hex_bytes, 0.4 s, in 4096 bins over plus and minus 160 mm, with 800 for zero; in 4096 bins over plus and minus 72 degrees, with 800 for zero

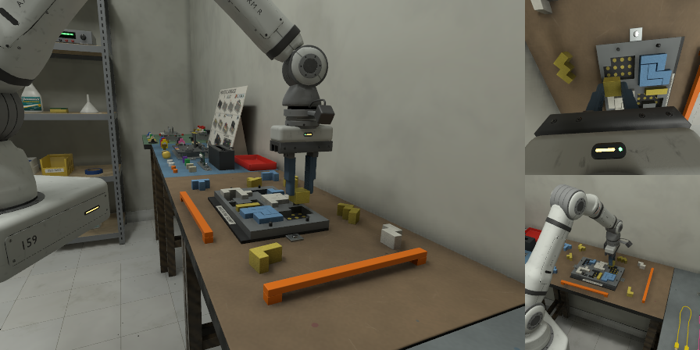R 76 157 580, 1 100 -1, -93 0 -37, 30. Camera 221, 0 22 98, 100 -2 0

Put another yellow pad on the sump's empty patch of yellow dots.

8007FB898800800800C2C
